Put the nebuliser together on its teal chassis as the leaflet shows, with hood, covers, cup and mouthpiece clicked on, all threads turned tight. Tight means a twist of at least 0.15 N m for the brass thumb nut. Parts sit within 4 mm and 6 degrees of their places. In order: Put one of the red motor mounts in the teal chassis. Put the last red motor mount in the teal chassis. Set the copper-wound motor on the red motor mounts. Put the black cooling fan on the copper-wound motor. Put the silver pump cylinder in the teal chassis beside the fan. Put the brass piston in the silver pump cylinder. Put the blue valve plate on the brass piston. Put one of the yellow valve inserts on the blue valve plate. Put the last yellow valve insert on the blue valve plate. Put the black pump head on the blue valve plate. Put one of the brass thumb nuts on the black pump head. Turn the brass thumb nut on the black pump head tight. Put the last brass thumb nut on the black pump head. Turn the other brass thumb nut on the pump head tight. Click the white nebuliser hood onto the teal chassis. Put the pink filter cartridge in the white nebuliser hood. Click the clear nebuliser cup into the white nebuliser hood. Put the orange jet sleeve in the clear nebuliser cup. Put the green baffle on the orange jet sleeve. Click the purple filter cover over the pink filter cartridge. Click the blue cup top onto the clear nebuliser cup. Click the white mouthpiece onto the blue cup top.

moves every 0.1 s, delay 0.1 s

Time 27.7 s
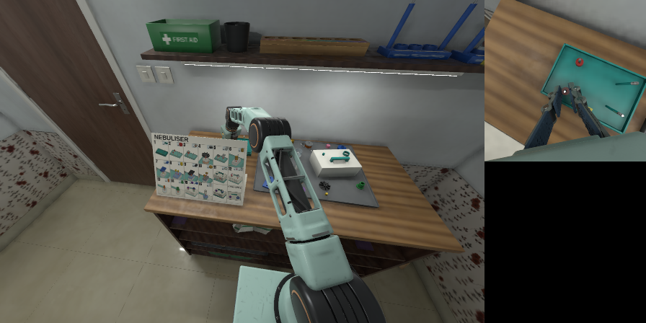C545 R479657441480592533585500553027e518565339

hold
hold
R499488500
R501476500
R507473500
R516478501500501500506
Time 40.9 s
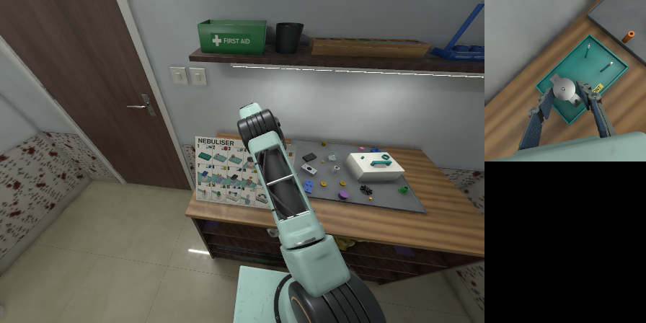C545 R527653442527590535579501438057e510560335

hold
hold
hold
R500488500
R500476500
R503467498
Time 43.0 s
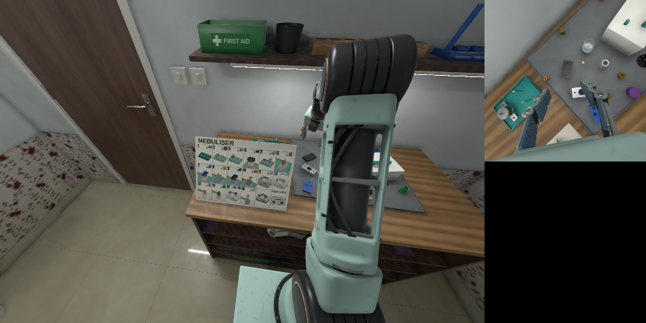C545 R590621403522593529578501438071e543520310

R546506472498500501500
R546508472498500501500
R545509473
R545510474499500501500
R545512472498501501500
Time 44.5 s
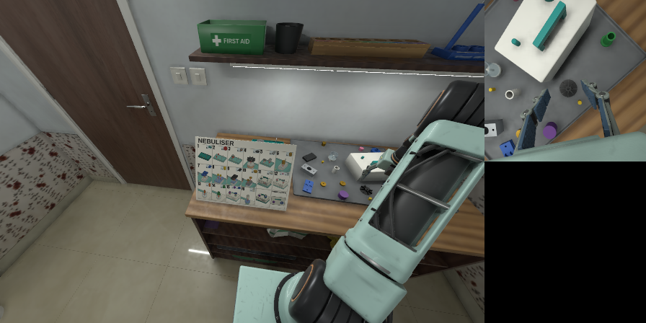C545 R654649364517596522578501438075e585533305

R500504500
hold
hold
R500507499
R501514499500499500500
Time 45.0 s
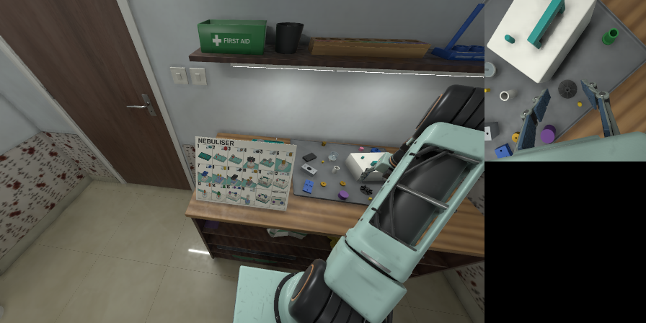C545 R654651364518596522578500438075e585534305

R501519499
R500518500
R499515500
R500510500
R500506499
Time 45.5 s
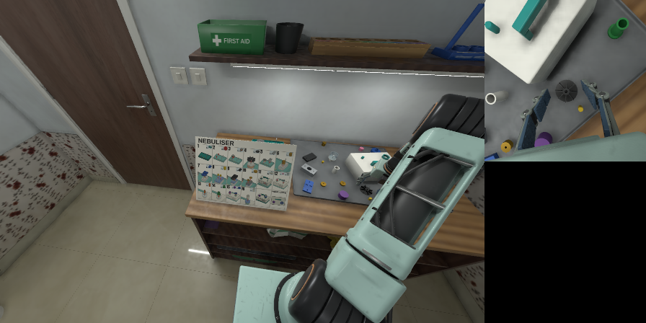C545 R654660364517596522579500438075e588538307

R500504500
hold
hold
R500500500500500500460
R500500500500500500460
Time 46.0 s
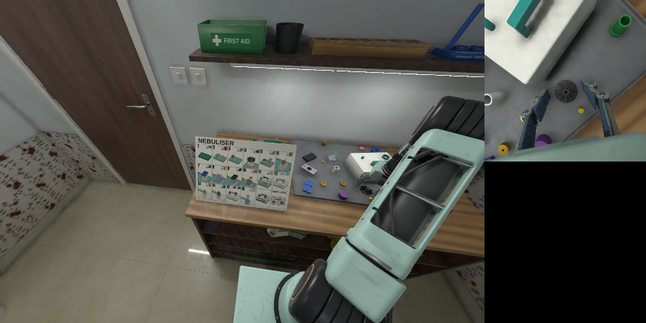C545 R654661364517596523579500438075e589539307

R500500500500500500460
R500500500500500500460
R500500500500500500460
R500500500500500500490
R500500500500500500490
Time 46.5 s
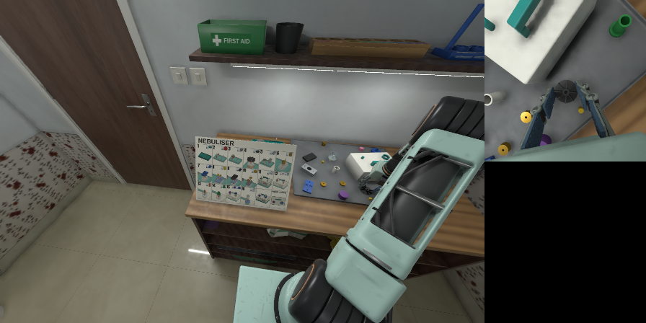C545 R654661364517596523579500438048e589539307

R500500500500500500490
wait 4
R500490500
R500479500
R499468500
R497463502
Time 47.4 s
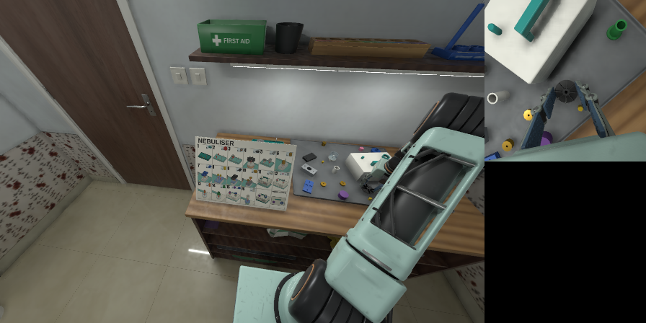C545 R654655364517596523579500438048e586534305

R489466507499498500500
R479473513499496500500
R469479520500495500500
R461480525500494500500
R457483527500494500500
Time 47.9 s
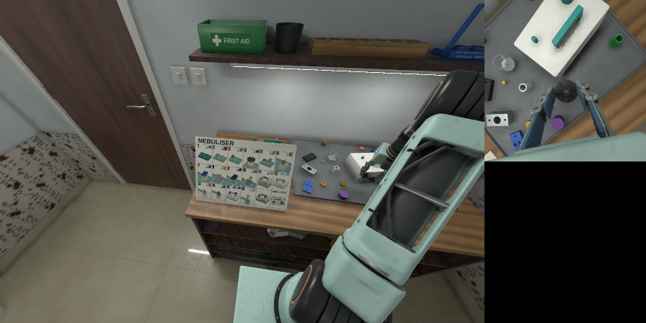C545 R645640370516596523582500442048e578527304

R456486527500493501500
R456488527500493501500
R456489528500493500500
R456491528500493500500
R456491528500493501500
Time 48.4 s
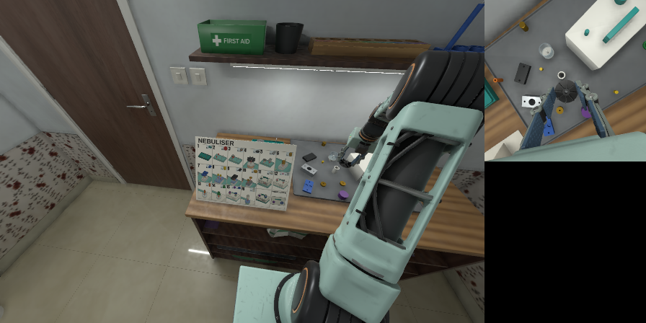C545 R618632387513596525589500455048e564522307

R456492528500493501500
R456493527500493500500
R454495528500492500500
R454495529500492500500
R454497528500493500500
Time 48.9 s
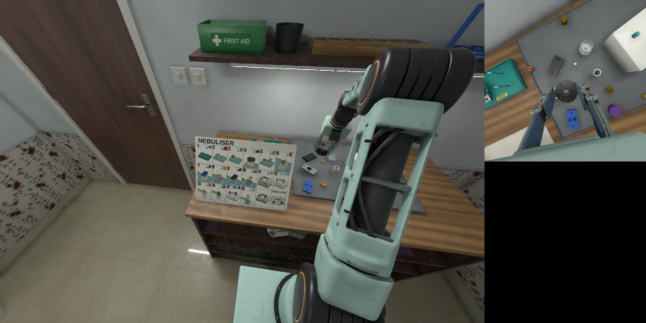C545 R594628402509596526595500467048e554524312

R455499527500493501500
R455500528501493500500e482510514
R455502528501493500500e481512516
R454504529501493500500
R455506528500493500500
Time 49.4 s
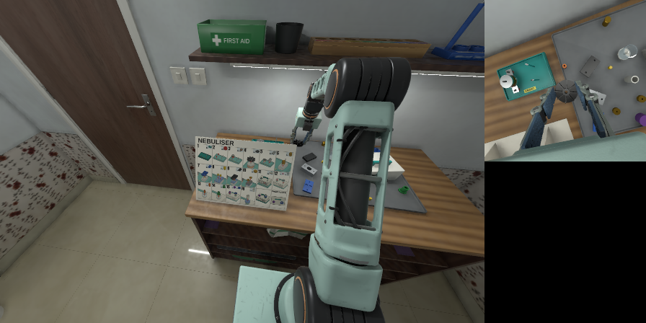C545 R571627416506596527598500479048e547528319

R456507527500493500500
R455508528501493501500
R455509528501493501500
R455510528501493500500
R456511527501493500500
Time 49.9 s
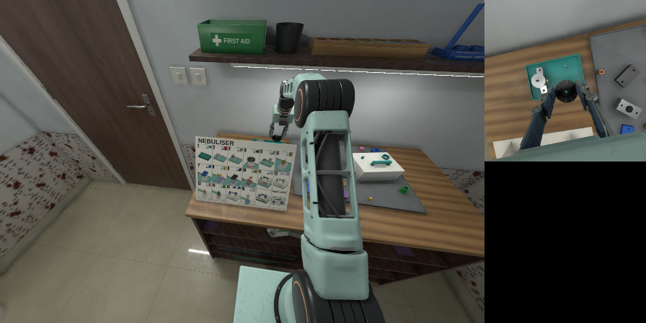C545 R544632434501596527600500494048e536543331

R460512525501493500500
R472516518501495500500
R484517510
R494511504501499501500
hold
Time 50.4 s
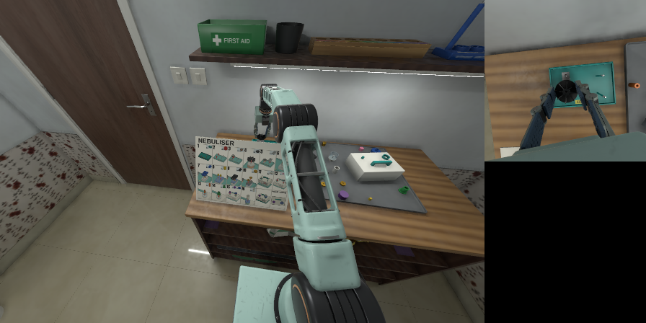C545 R528639444499596528600500502048e531557338

hold
hold
R501504500
R502507500499500499500
R502507500
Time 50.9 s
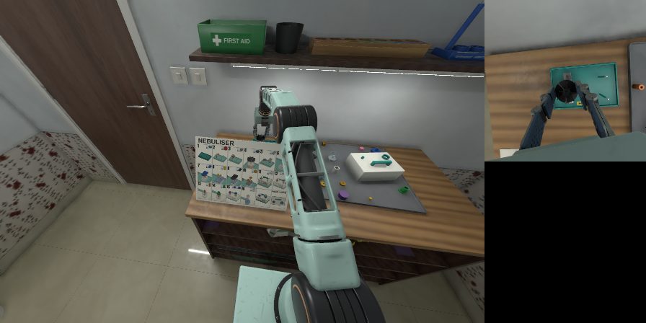C545 R528641444499596528600500503048e531557338

R501505500
R500505500
R500505500
R500504500
R500503500
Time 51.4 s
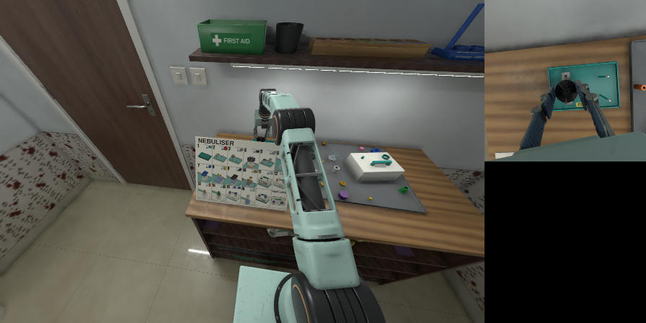C545 R529644444499596527600500503048e531558339

hold
hold
hold
R500503500
R500505500
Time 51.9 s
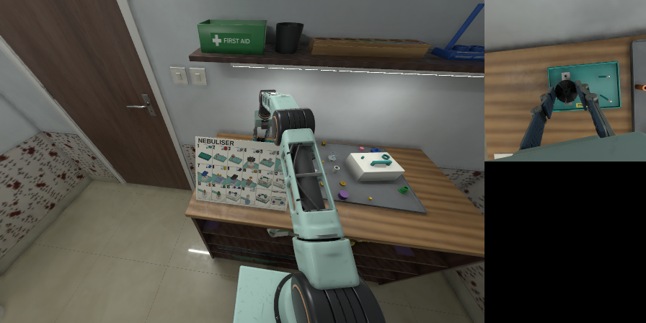C545 R529645444499596527600500503048e531559339

R500505500
R500503500500500500516
hold
R500500500
hold
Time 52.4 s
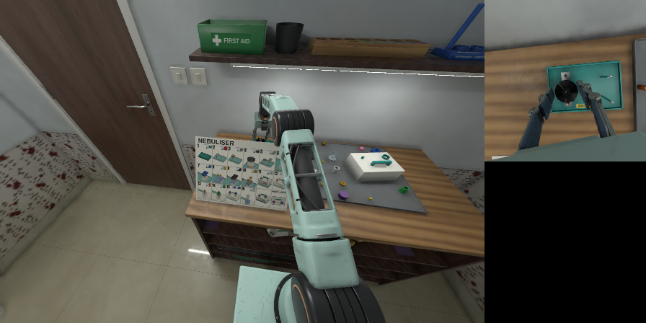C545 R529646444499596527600500503064e531560339

hold
hold
R500489500
R502479498
R511479491500497500500
R522486484500493500500
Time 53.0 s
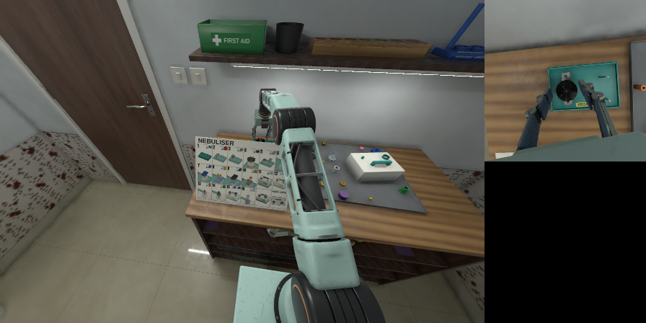C545 R529640443499596528600500503064e533554337

R533490476500489500500
R538494470500487500500
R540497468500487501500
R540500469499487501500
R542501468499486500500
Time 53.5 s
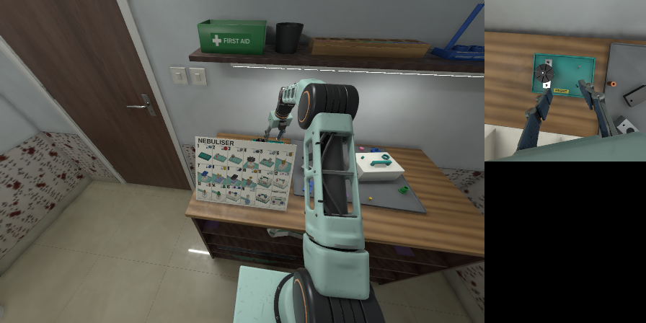C545 R548637428493596528597500525064e548537326

R542502468499486500500
R541504468499486500500
R541505468499486500500
R541506468499487500500
R541508469499487501500
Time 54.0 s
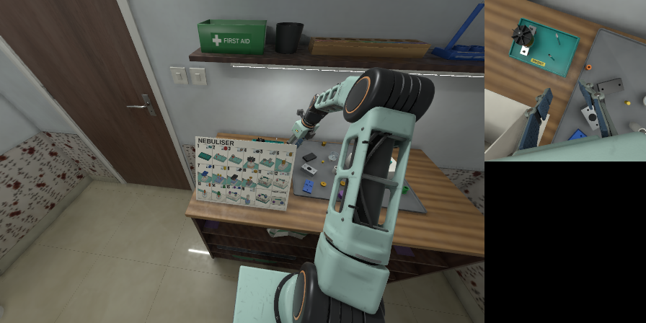C545 R571639410487596525587499550064e565531316

R540512469499487501500
R538515471500488500500
R528517478500490500500
R517516487500494500500
R508511494
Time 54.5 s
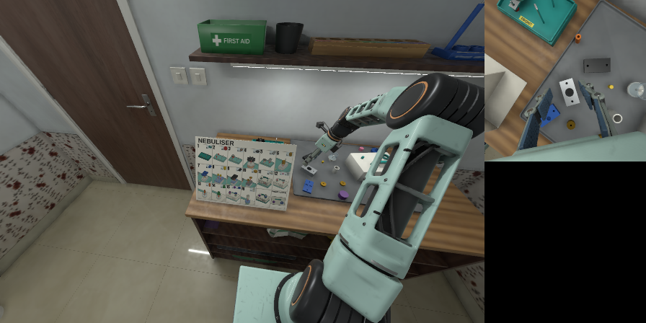C545 R590646396481596521574499567064e579534310

hold
hold
hold
R501507500
R502515500499499499500
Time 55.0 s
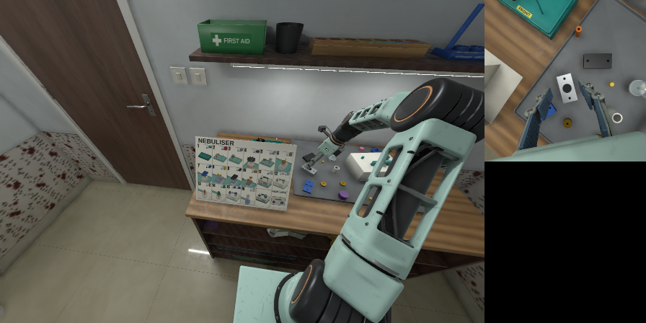C545 R591648395482596521574499568064e580535311

R502520500
R500518500
R500514500
R500510500
R500507500
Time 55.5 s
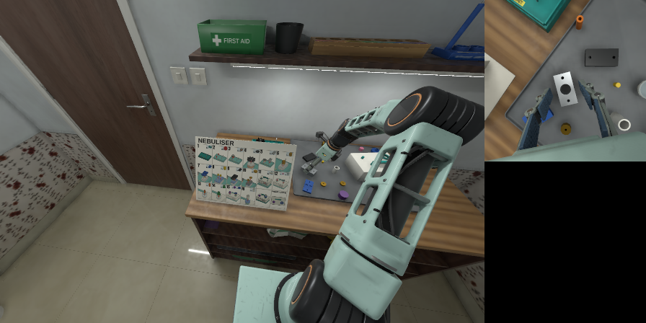C545 R592657395482596520573499568064e581539313

R500504500
hold
hold
R500500500500500500460
R500500500500500500460
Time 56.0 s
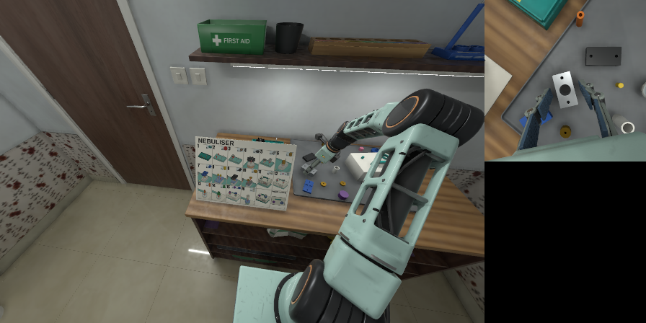C545 R592659395482596520573499568064e582540314

R500500500500500500460
R500500500500500500460
R500500500500500500460
R500500500500500501490
R500500500500500501490
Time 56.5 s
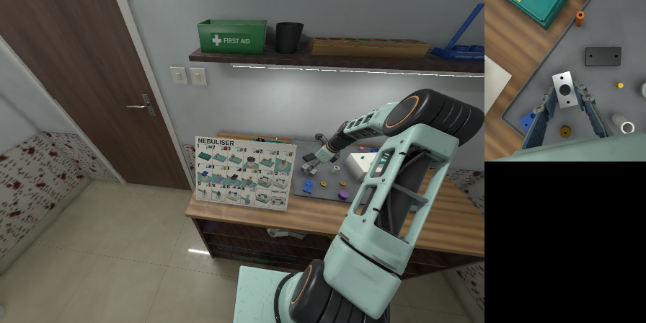C545 R592659395482596520573499568039e582540314

R499500500500500500490
hold
hold
R500500500
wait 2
R500490501
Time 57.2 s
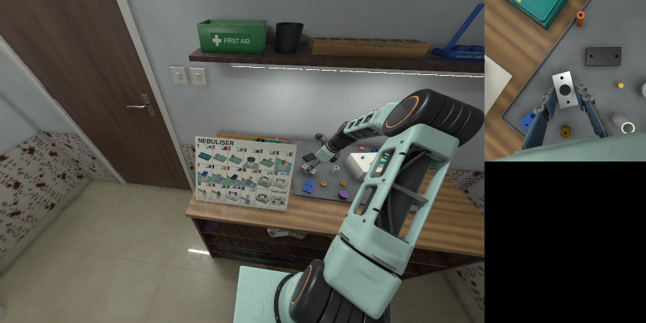C545 R592659395482596520573499568039e582540314

R498478503500501500500
R492469509500505500500
R485469516500510500500
R480471524500514500500
R475475528500516500500
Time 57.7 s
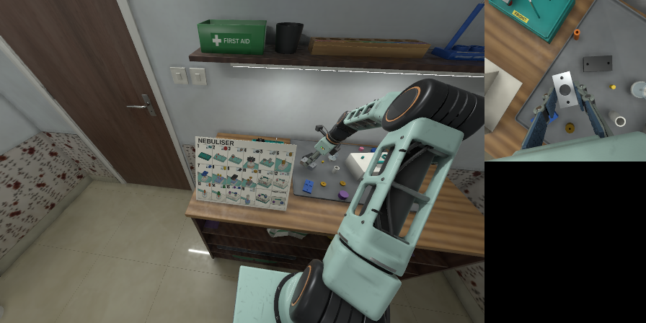C545 R587646400484596522580499560039e574533314

R473480529500516500500
R474483529500517499500
R475486528501517499500
R474488529501517500500
R474490529500517500500
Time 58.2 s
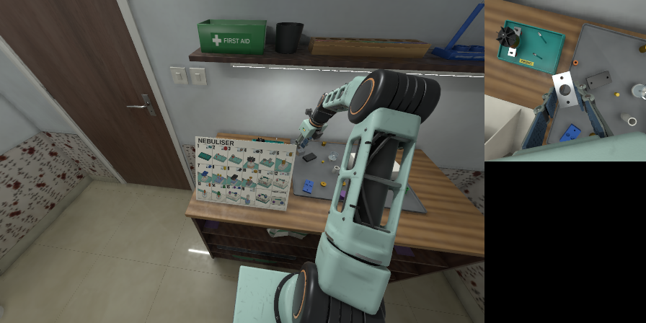C545 R573636416492596526595499532039e559534321

R473492530500517500500
R473494529501517500500
R474495528501517500500
R474497528501516500500
R476502526501515499500
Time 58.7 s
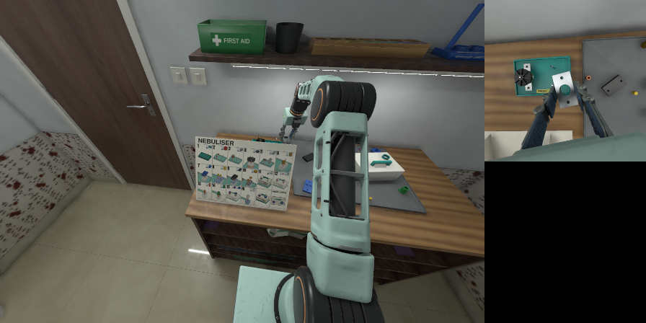C545 R558632432500596527600500499039e544543331

R484509518501510500500
R491513510501506500500
R498508504
R499502501
hold
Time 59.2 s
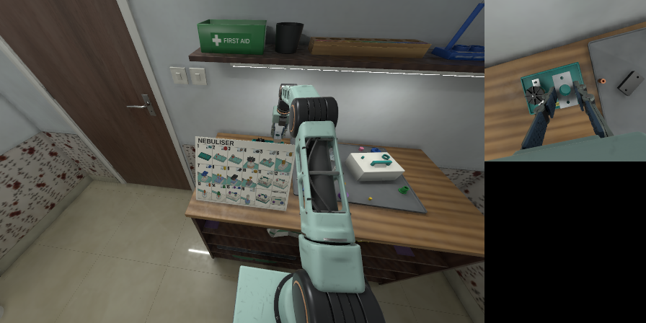C545 R552637439505596527599499485039e540550335

hold
R501502499
R501506498499500501500
R501507499
R501505500
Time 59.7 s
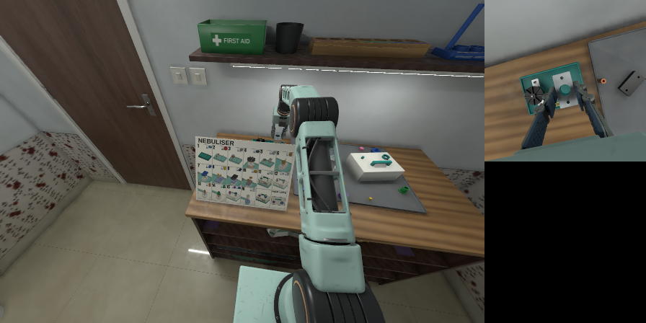C545 R552638439504596527599500485039e540550335

R500504500
R500504500
R500504500
hold
R499500499
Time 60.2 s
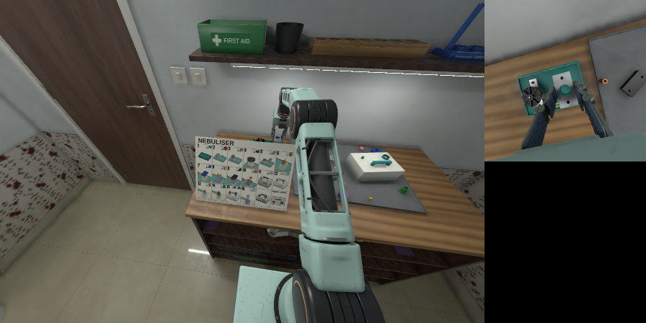C545 R552641439504596526599500485039e541552336

hold
R500500500
hold
hold
R500505500
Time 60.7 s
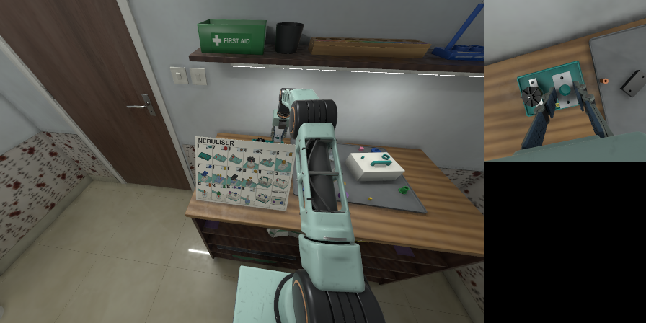C545 R552641439504596526599500486039e541552336

R500512500
R500516500
R500515499
R500514499
R500514500
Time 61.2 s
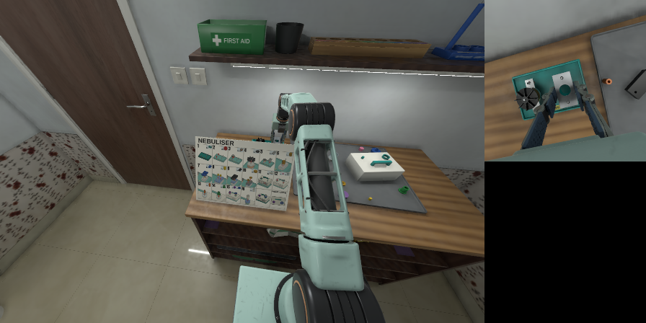C545 R552648438504596526599500485039e541555337

R500515500
R500514500
R500509500
hold
R500500499
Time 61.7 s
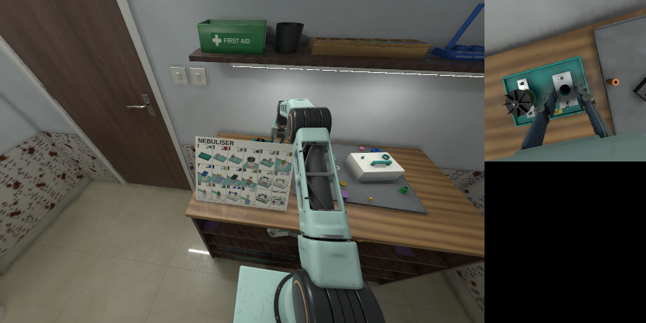C545 R552655439504596526599500485039e541558338

hold
hold
R500499498500502500500
R500499494500504500500
R499499489500507500500
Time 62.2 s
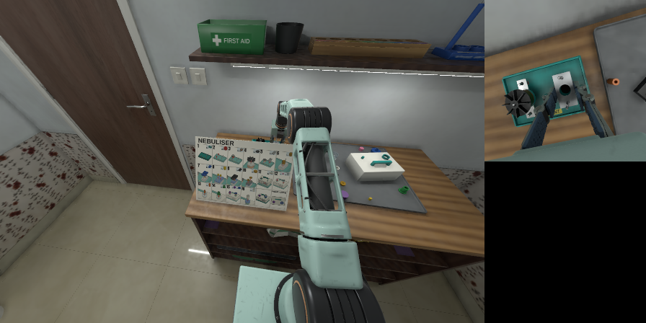C545 R552655438504596527599500484039e540556338

R499499483499511500500
R498500480499513500500
R497500479499514500500
R495500479499515500500
R494500481499515500500
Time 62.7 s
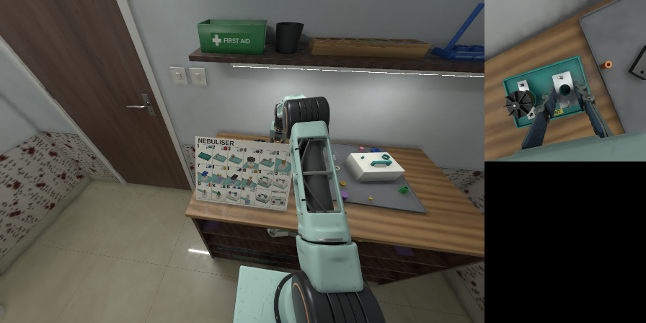C545 R551655432509596527594500467039e535550335

R494499483499514501500
R494499484499513501500
R495499488498510500500
R496499491499508501500
hold
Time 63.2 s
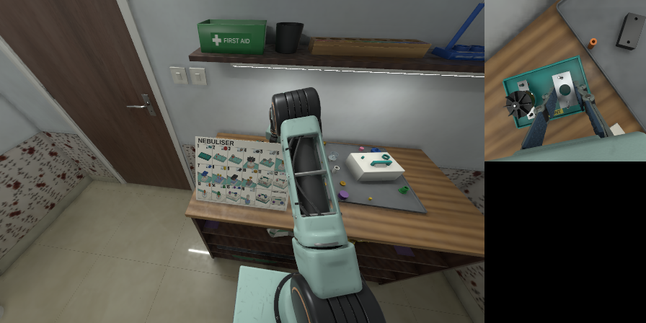C545 R549655424515596523585500447039e527545332

hold
hold
R499500497499502500511
hold
hold
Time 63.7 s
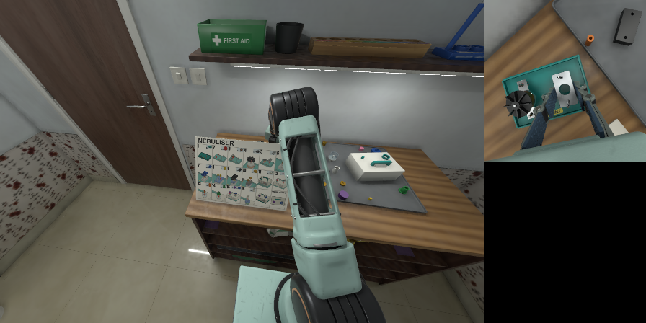C545 R548655423515596523584500445045e527545332

hold
hold
hold
R500491500
R500480501
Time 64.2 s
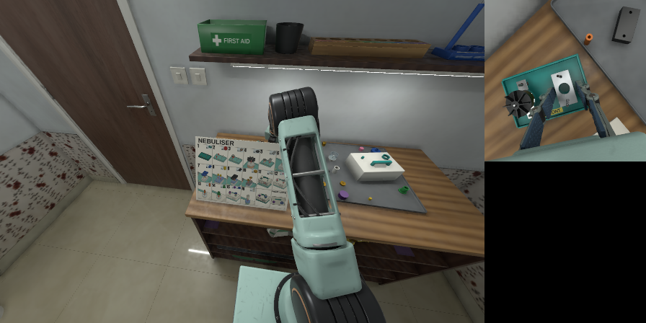C545 R548654423515596522583500444050e527544331

R500470501
R502468502
R509475510502497499500
R518488519503493498497
R526498529505489497500
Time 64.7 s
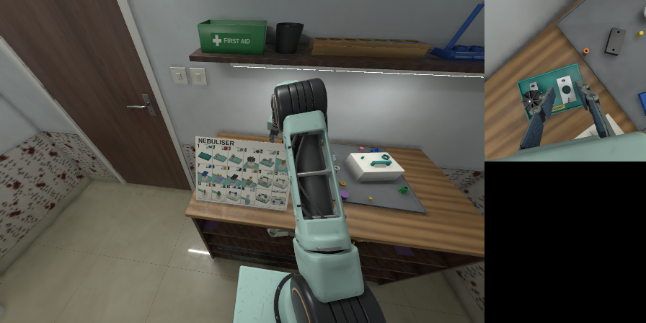C545 R552640427515595526586500448049e530540329

R530503535507487497496
R533505537508486497500
R533507537508486498500
R533509537508485498500
R532509536508486498500
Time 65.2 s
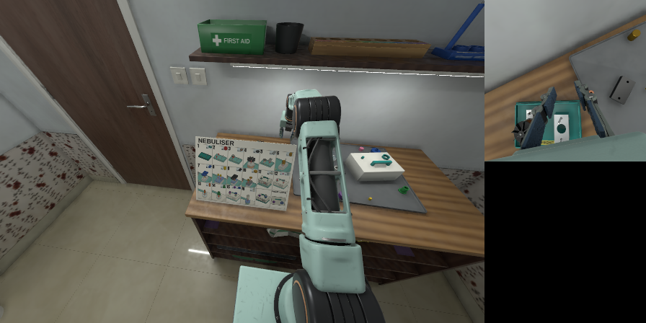C545 R570643446512590541596500472045e545553336

R527509531507488499500
R520507524506491500500
R512504513504495500500
R504501505
hold
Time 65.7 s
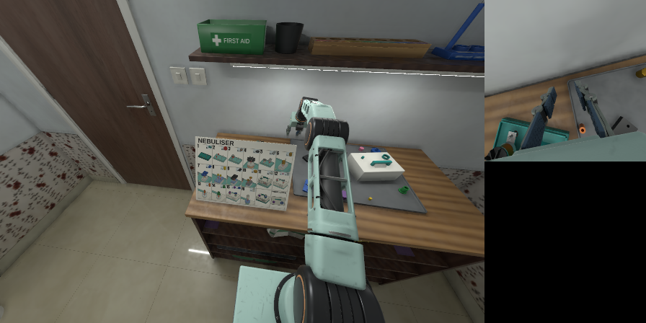C545 R580646457506587549599501486045e555566339

hold
hold
hold
B500498500
B500495500
B500490500
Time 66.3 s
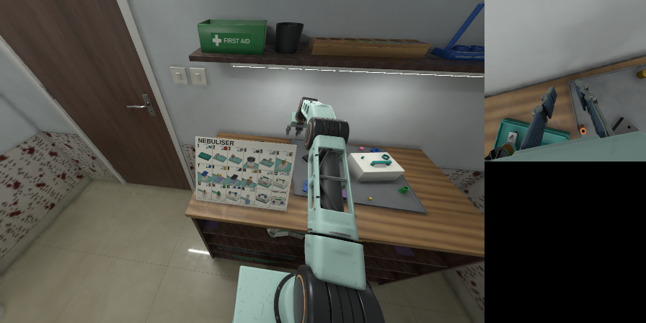C545 R580646457507587549599501486045e556566339

B500484500
B500479500
B500475500
B500472500
B500468499
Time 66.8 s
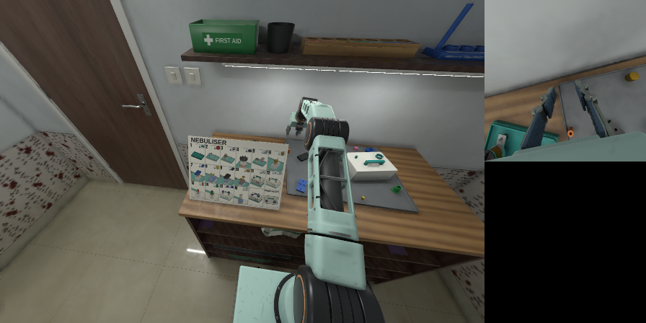C545 R580646457507587549599500486045e557566339

B500466499
B500464500
B500464500
B500465500
B500466500
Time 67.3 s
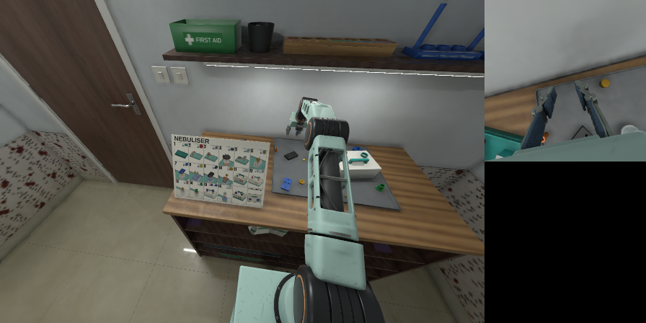C545 R579646457506587549599501486045e557566339

B500467500
B500470499
R500500500 B500474499
B500478500
B500482500
